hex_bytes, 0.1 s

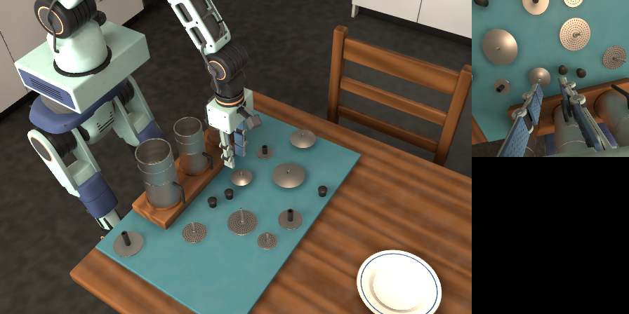R -64 942 875, -1 100 1, -58 0 -82, 32. Base. Camera 1090, -5 74 68, 100 7 0

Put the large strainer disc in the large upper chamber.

8B18D186C800800800C4E800800800
